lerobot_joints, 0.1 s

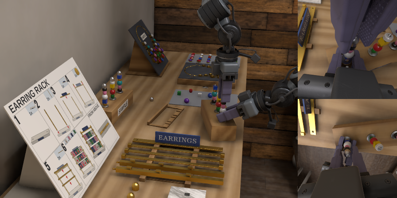R joints 48 -15 -97 73 -81 -40 165, 237 151 141, 0 0 -100, 20 -98 0, 24. L joints -47 9 -13 99 0 8 -5, 237 152 75, 82 -26 -50, -30 -95 0, 26. Torso joints 700. Base. Camera 364 1515 655, 8 -93 -36, -100 -9 1
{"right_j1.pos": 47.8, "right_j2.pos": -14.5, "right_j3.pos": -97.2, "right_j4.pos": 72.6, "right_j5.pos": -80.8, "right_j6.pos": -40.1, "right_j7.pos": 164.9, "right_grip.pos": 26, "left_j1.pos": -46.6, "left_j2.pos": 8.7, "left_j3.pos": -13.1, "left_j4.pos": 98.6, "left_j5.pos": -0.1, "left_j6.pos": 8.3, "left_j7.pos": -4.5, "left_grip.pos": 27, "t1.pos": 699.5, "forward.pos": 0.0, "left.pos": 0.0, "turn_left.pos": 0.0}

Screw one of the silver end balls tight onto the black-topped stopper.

{"right_j1.pos": 48.1, "right_j2.pos": -14.6, "right_j3.pos": -97.5, "right_j4.pos": 72.7, "right_j5.pos": -80.6, "right_j6.pos": -39.8, "right_j7.pos": 163.1, "right_grip.pos": 31, "left_j1.pos": -46.6, "left_j2.pos": 8.7, "left_j3.pos": -13.1, "left_j4.pos": 98.5, "left_j5.pos": -0.1, "left_j6.pos": 8.3, "left_j7.pos": -4.5, "left_grip.pos": 0, "t1.pos": 699.6, "forward.pos": 0.0, "left.pos": 0.0, "turn_left.pos": 0.0}
